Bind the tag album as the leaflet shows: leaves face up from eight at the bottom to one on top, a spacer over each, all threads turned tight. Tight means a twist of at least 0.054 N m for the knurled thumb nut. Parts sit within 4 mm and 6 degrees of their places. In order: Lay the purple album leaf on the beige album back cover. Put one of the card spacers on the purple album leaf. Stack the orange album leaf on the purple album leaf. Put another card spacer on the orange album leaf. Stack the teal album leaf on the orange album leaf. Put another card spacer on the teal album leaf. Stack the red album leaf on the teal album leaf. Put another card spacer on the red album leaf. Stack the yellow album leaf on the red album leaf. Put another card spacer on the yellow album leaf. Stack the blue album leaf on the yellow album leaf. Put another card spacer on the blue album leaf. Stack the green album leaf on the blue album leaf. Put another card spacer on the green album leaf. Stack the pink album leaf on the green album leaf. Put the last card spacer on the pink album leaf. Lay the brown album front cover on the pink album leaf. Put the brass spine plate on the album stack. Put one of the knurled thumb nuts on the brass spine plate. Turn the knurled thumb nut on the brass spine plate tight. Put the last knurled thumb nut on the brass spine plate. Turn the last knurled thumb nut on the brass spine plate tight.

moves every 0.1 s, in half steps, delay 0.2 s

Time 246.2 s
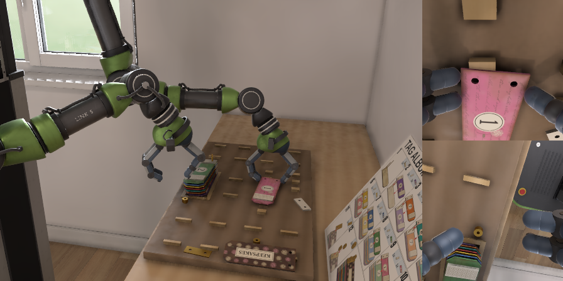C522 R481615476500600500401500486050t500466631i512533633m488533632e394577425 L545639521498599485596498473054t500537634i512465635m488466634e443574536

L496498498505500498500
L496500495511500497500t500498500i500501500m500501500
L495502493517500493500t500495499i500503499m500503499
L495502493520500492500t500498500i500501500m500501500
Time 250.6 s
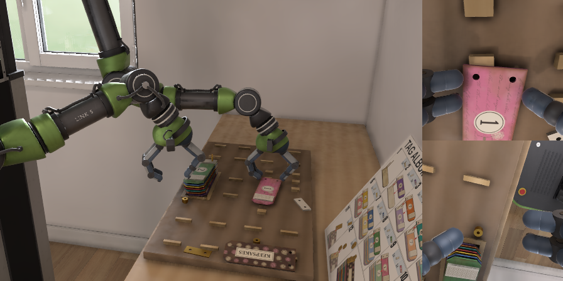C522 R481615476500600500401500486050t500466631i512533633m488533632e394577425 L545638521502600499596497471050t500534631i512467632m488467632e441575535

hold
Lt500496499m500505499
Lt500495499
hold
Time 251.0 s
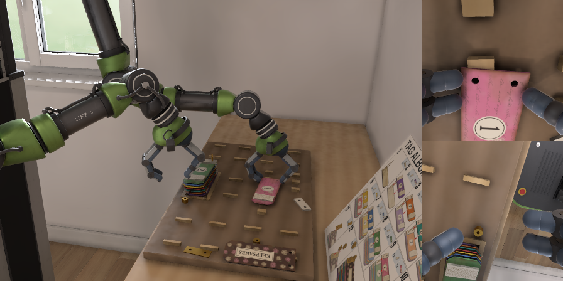C522 R481615476500600500401500486050t500466631i512533633m488533632e394577425 L545640521503600499596497471050t500534631i512467632m488467632e441575535

Lt500498499i500501500m500499500
Lt500496498i500503499m500502499
hold
Lt500495499m500503499
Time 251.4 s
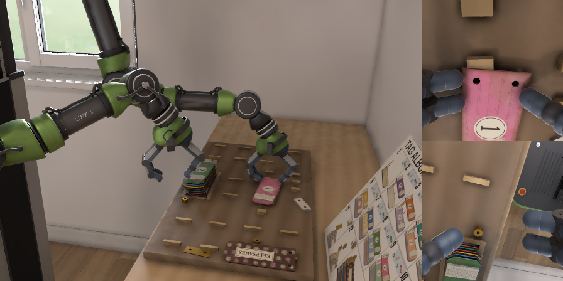C522 R481615476500600500401500486050t500466631i512533633m488533632e394577425 L545640521502600499596497471046t500531630i512467632m488469631e441575535

Lt500495499
Lt500495498i500503499
Lt500494498m500504499
hold
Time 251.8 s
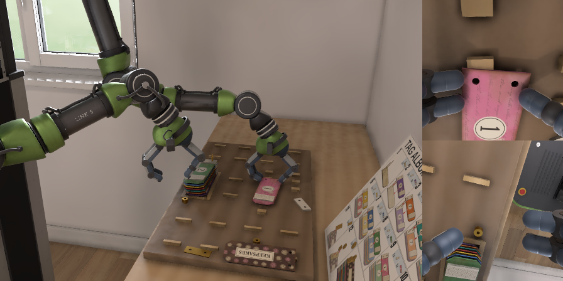C522 R481615476500600500401500486050t500466631i512533633m488533632e394577425 L545640521502600499596497471045t500531630i512469631m488469631e441575535

Lt500492497i500504498m500505498
hold
Lt500491496i500505498m500506498
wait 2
R500500504t500491511i500508511m500509511 L498498499t500490496i500507498m500508498
R502500513503504499500t500487514i500509513m500509513 L498496499t500489496m500509498
R509500530507508499500 L498492499t500488495i500508498m500509497
R516500547512512499500i500505505m500505505 L498488499m500510497
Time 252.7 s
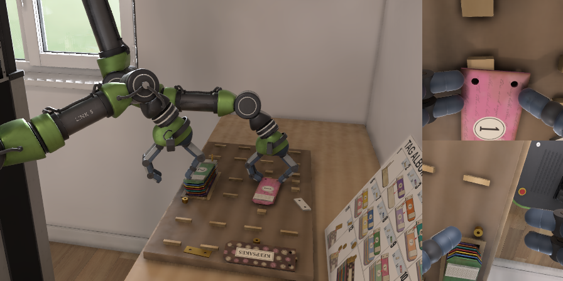C522 R481615476500600500401500486061t500461638i512538639m488538639e394577425 L545640521502600499596497471045t500530629i512468631m488468630e441575535

R524504567516516499500 L498480499t500487495i500509498
R531506584521522499500 L498470504
R534510595523524499500 L495446513t500486494i500510497m500511496
R536512600525526500500 L491424529
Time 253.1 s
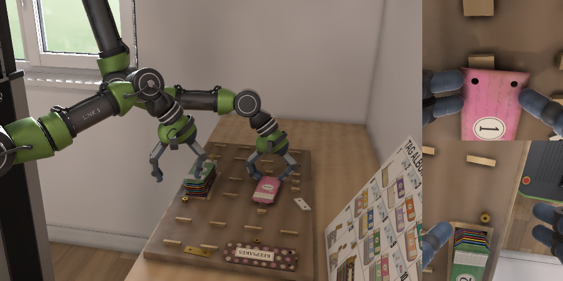C522 R484616484500600506400501493076t500453645i512546647m488546646e398577428 L545638521502600499596497471045t500530629i512468631m488468631e441575535

R533514601525526500500 L484408557t500485494i500511497m500512496
R532516598525526500500 L476408585
R529516587522524498500 L471428602t500484493i500512496m500513495
R525516574519520499500 L470452604
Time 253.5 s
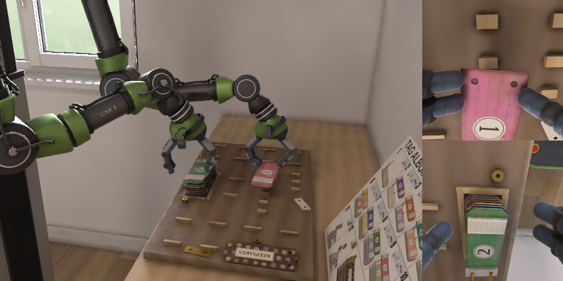C522 R490618499502598518400501507076t500453645i512546647m488546646e405577434 L544627526503600499596497471045t500530629i512468631m488468631e439575536

R517512554514514498500 L476474585
R511508535510510498500 L483486559
R506504519 L490494531
hold
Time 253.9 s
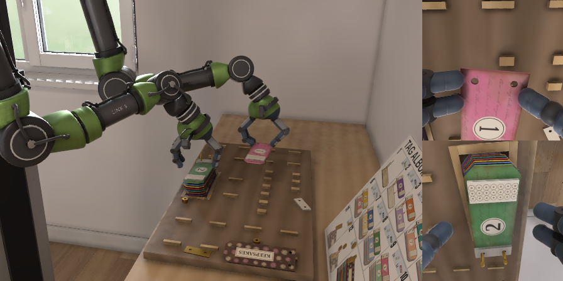C522 R494620511505596527401500517076t500453645i512546647m488546646e411576440 L540620541503600498596497471045t500530629i512468631m488468631e437576538

hold
L497498501
hold
hold
R498500504
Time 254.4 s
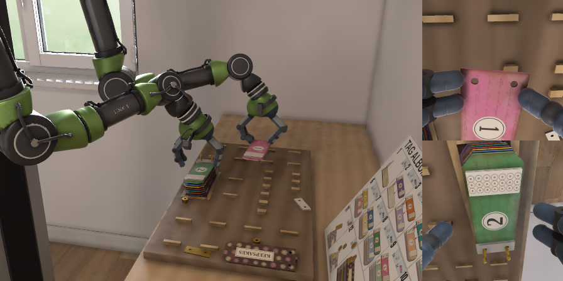C522 R495621513506596529402500519076t500453645i512546647m488546646e412576441 L539619544502600499596497471045t500530629i512468631m488468631e436576539

R499504511503500499500
R500514525505500498500
R503526538508500497500
R505540550510500498500
R506552557
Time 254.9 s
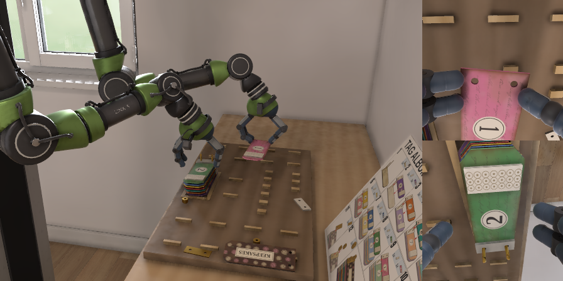C522 R495622514506595529402500519076t500453645i512546647m488546646e412575442 L539619544502600499596497471045t500530629i512468631m488468631e436576539

R506558553507500499500
R505558543
R503546529
R500532518
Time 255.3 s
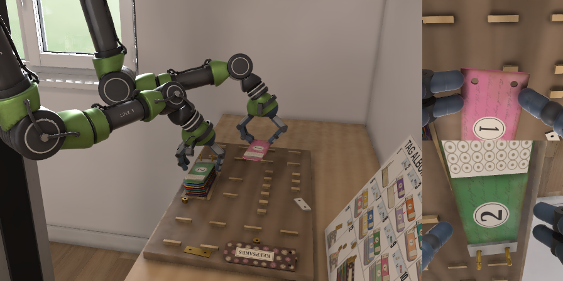C522 R496630524506594534402500519076t500453645i512546647m488546646e416574447 L540619544502600499596497471045t500530629i512468631m488468631e436576539

R495516509
R492508503
R491502500
R491500500
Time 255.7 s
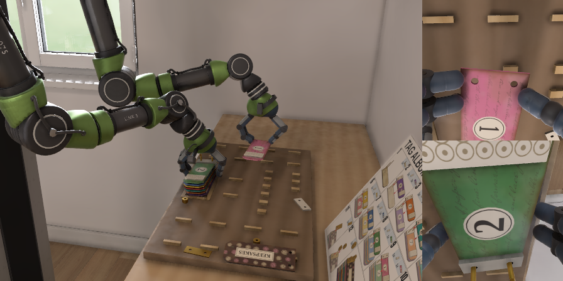C522 R497635527507594534402500519076t500453645i512546647m488546646e417573448 L540619544502600499596497471045t500530629i512468631m488468631e436576539

R491498500
hold
R494498499
R494498499
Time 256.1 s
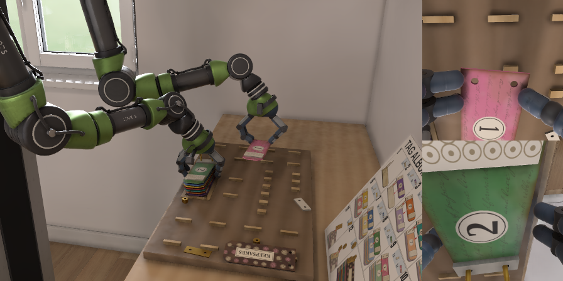C522 R496636527507594535402500519076t500453645i512546647m488546646e416574448 L539619544502600499596497471045t500530629i512468631m488468631e436576539

hold
hold
R496498500
hold
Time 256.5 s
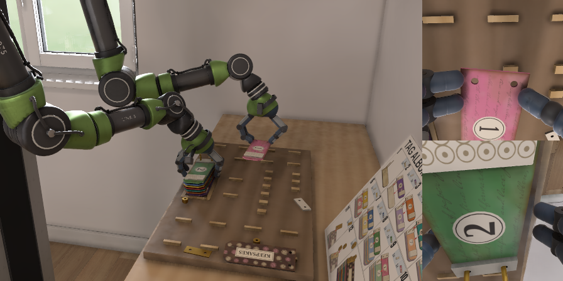C522 R495636527507594535402500519076t500452645i512546647m488546646e416574448 L540619544502600499596497471045t500530629i512468631m488468631e436576539

R498498499t500501501
R501498498
R504498497
R505500498
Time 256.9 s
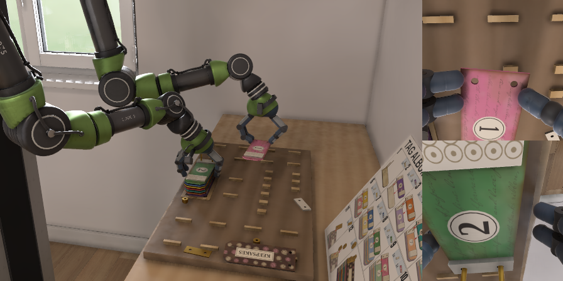C522 R495636527507594534402500519077t500452646i512546647m488546646e416574448 L540619544502600499596497471045t500530629i512468631m488468631e436576539

R506500497t500501500
R506500497
R504498488t500500499
R499498481
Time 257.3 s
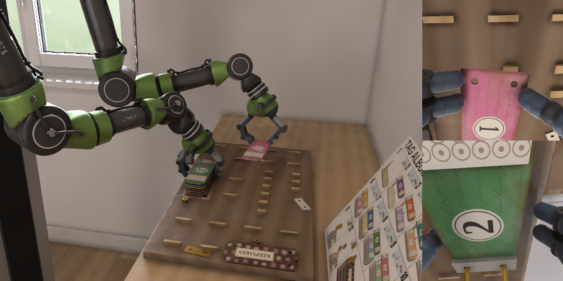C522 R496636527507594535402500519076t500453646i512546647m488546646e416574448 L539619544502600499596497471045t500530629i512468631m488468631e436576539

R494498463
R489498447
R487498434
R486498427
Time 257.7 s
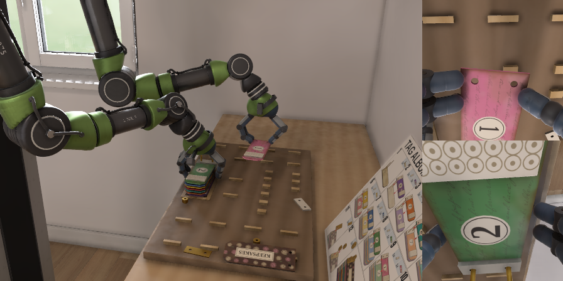C522 R496636525507594535402500519076t500453645i512546647m488546646e416574447 L540619544502600499596497471045t500530629i512468631m488468631e436576539

R487498426
R486498427
R489500440
R491500457
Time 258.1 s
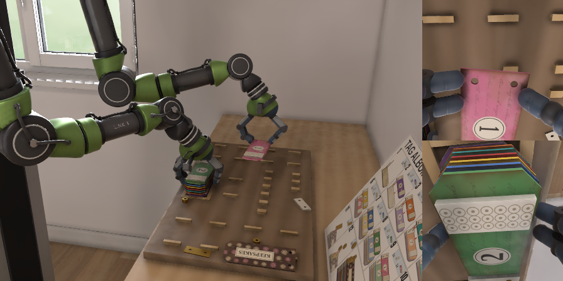C522 R495635515507594535402500519076t500453645i512546647m488546646e411576440 L539619544502600499596497471045t500530629i512468631m488468631e436576539

R493500474
hold
hold
hold
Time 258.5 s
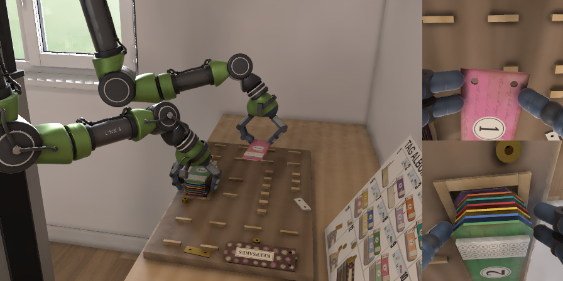C522 R493636507507594535402500519076t500453645i512546647m488546646e406577435 L539619544502600499596497471045t500530629i512468631m488468631e436576539

R498498499
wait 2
R501498498
R504500497
R508500497
R508500497
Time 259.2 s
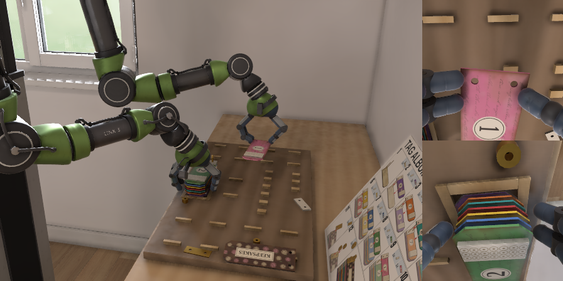C522 R493636506507594535402500519076t500453645i512546647m488546646e406577435 L539619544502600499596497471045t500530629i512468631m488468631e436576539

R508498497
R506498497
R505498498
R505498498
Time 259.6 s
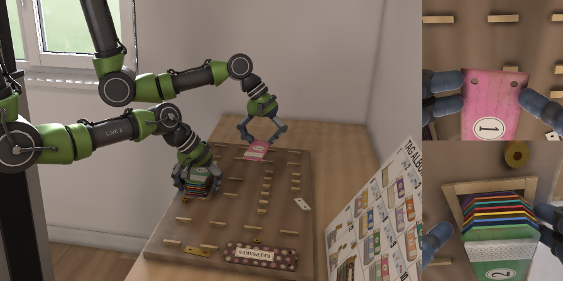C522 R495636506507594535402500519076t500453645i512546647m488546646e407577435 L540619544502600499596497471045t500530629i512468631m488468631e436576539

hold
R504500497
hold
hold
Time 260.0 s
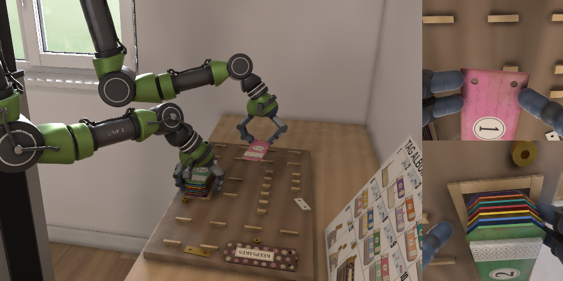C522 R496636506507594535402500519076t500453645i512546647m488546646e408577436 L539619544502600499596497471045t500530629i512468631m488468631e436576539

R501498498 Li500511497m500514494
hold
R498498499
R494498499
R491498500
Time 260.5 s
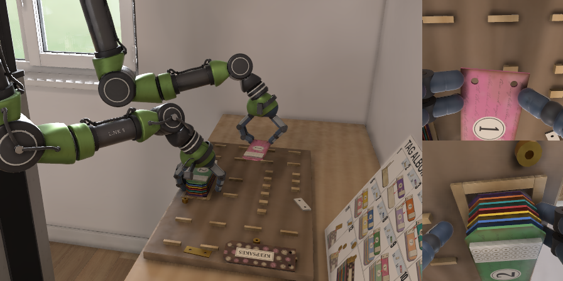C522 R496636506507594535402500519076t500453645i512546647m488546646e408577436 L539619544502600499596497471045t500530629i512468631m488468631e436576539

R488496501
R488490501
R488484501
R493478501
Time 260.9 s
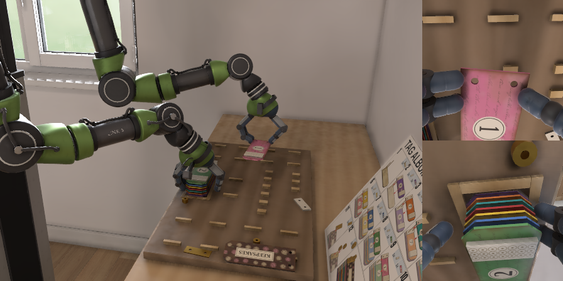C522 R495635506507594535402500519076t500453645i512546647m488546646e407577436 L540619544502600499596497471045t500530629i512468631m488468631e436576539

R496474500
R498474499
R498480499
R498486499
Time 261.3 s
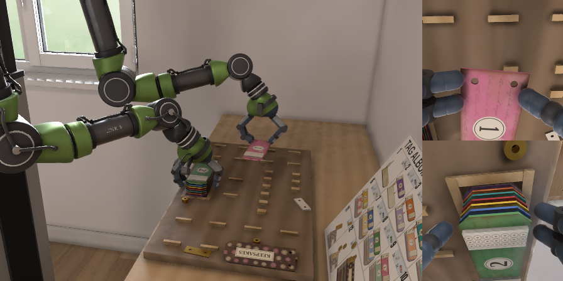C522 R495632506507594535402500519076t500453645i512546647m488546646e407577435 L539619544502600499596497471045t500530629i512468631m488468631e436576539

hold
hold
hold
hold
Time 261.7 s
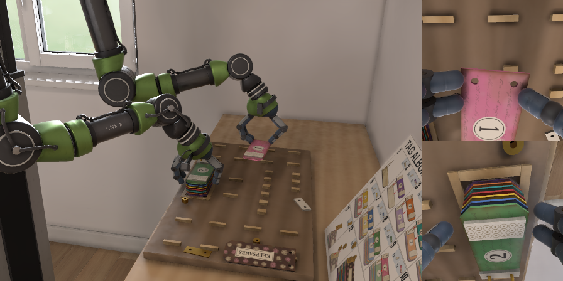C522 R495630506507594535402500519076t500453645i512546647m488546646e407577435 L539619544502600499596497471045t500530629i512468631m488468631e436576539

R498492499 L487484495
R498484499 L472470490500498500500
R498474499 L435458477500494500500
R496464498 L399456465502492501500
R499444493497504501500 L360466454502488501500
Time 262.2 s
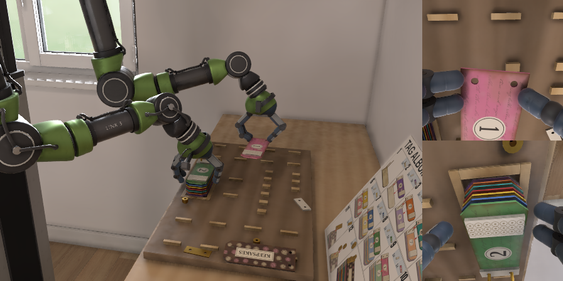C522 R495629506507594534402500519076t500453645i512546647m488546646e407577435 L538617543503600499596497471045t500530629i512468631m488468631e435576539

R503428481491512504500t500504497i500496498m500495497 L335478445502488501500
R513424457480530512500t500512486i500488487m500488487 L335490445502488501500
R524434433467548519500t500511488i500489488m500490489 L352498450502490501500
R531454415458562523500t500505499i500498500m500497499 L390516465501492498500
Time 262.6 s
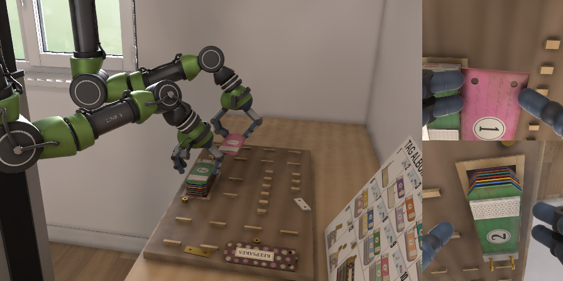C522 R495621505507594532402499522070t500456643i512543645m488543645e407577436 L517612536503600500597497477045t500530629i512468631m488468631e418577537

R535474408453568521500t500501497i500500497m500499497 L428534478499494497500
R530488421460558515500t500504498i500498498m500497498 L461542489
R522492444470544509500t500511494i500491495m500490496 L481540493498500504500
R513496466481526506500t500515494i500489497m500487497 L491528495500500504500t500486494i500508497m500512497
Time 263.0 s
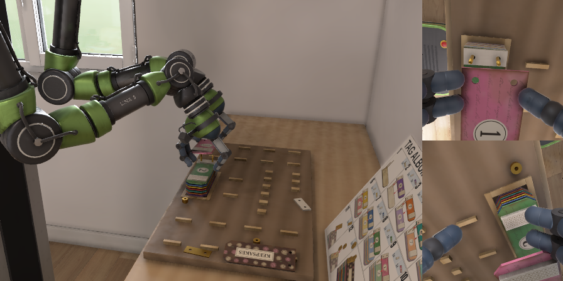C522 R499614492503599511414497551055t500465635i512535638m488537637e415575441 L500615531504600500598496482044t500530630i512470631m488469630e397575538

Rt500512495i500490497m500490497 Lt500510505i500497502m500495504
Rt500492499i500504497m500504497 Lm500493505
R497498496t500487502i500508499m500508499
Rm500508500 Lt500504502
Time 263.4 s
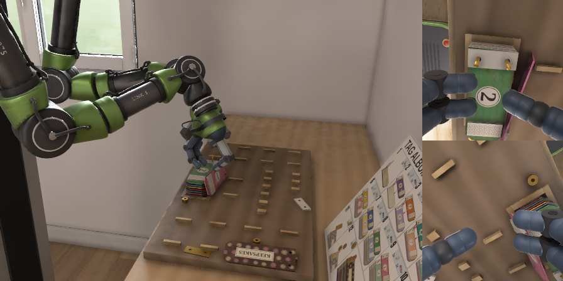C522 R502614486500600501422500563029t500479629i512525633m488524633e420573445 L499619531502600500598498482025t500520626i512478629m488478628e395574538

hold
Li500499500
R498500495 L499498497t500495500i500505500m500505500
R496500487500502500500 L501498494500502500500i500505500
R492498471500506500500 L505500487500504500500t500495500m500505500
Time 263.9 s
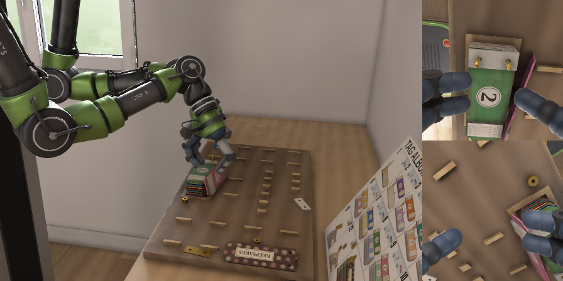C522 R502614486500600500423500563050t500466631i512533632m488533632e421573445 L499620531502600500598498482036t500527629i512475630m488474630e395574538

R490498454500510500500 L511504479500508500500t500495500i500505500m500505500
R488498446500512500500 L519510467500512500500t500498499i500501500m500501500
R490500450500510500500 L525518457499516502500t500494497i500505498m500504498
R492500464501508498500 L528524451499518502500t500498499i500501499m500501499
